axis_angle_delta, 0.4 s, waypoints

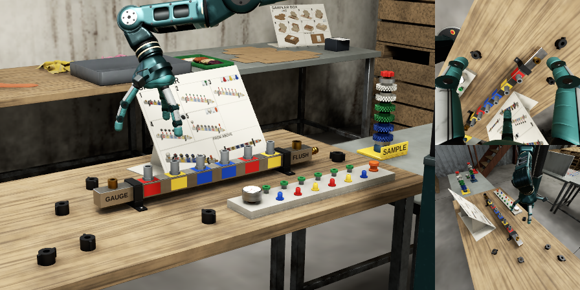R 518 310 232, 2 0 -100, 99 -13 2, 148, tips 0 -84 153, 73 42 153, -73 42 153. Base. Camera -575 1468 647, 59 -76 -28, -79 -62 0

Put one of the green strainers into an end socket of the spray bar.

position: 0.3 -2.7 -6.1; rotation: -0.02 -0.09 -1.00 14.6
base: 0.0 0.0 0.0
